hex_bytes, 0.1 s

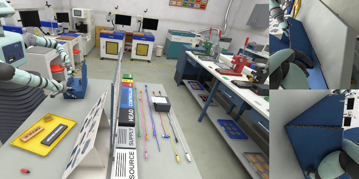R -401 666 935, 65 76 2, -5 1 100, 4, tips 11 30 104, 16 45 103, 4 47 104. L -540 671 1235, 32 94 11, -32 0 95, 43, tips 13 -1 100, 13 -77 101, 6 -36 62. Base. Camera 1538, 5 51 86, 99 -11 0

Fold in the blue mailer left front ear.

800800800800800800FFF8008008008008008008008008007967B58107FF82B80876D800800800800800800800800800800800800
